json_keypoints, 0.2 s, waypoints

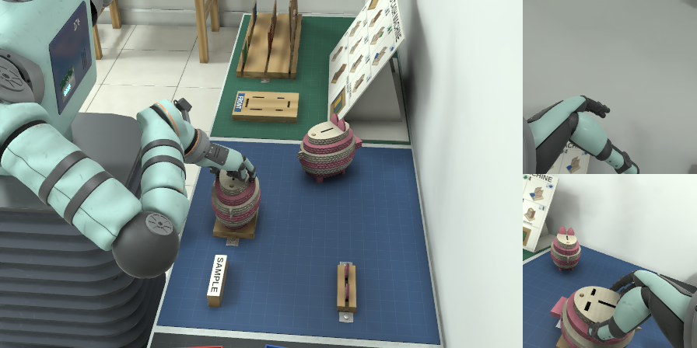R 367 -8 115, 8 43 -90, 98 -21 -2, 37, tips 13 5 104, 13 73 105, 6 37 57. L 459 308 516, 29 -85 -44, -95 -25 -17, 81, tips 13 10 103, 18 -89 104, 3 -89 105. Base. Camera 520 -980 877, -8 79 -61, 100 9 -2
{"right": {"points": [357.9, -58.8, 223.7, 339.2, -1.7, 115.9, 395.0, -13.7, 115.0], "thumb": [12.8, 5.3, 104.1], "index": [13.4, 73.1, 104.9], "middle": [5.6, 36.8, 57.2]}, "left": {"points": [423.8, 410.2, 568.9, 411.1, 295.9, 508.1, 507.2, 320.7, 524.7], "thumb": [12.7, 10.3, 103.3], "index": [17.8, -89.0, 104.3], "middle": [3.4, -89.5, 105.3]}, "base": [0.0, 0.0, 0.000]}

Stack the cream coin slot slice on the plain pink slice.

{"right": {"points": [356.3, -58.3, 227.4, 338.1, -1.3, 119.1, 396.4, -14.5, 118.9], "thumb": [12.8, 3.3, 104.1], "index": [13.3, 75.7, 104.9], "middle": [5.6, 36.8, 58.0]}, "left": {"points": [424.0, 409.3, 569.2, 411.6, 295.1, 508.1, 507.6, 320.1, 524.6]}, "base": [-0.1, 0.0, 0.000]}
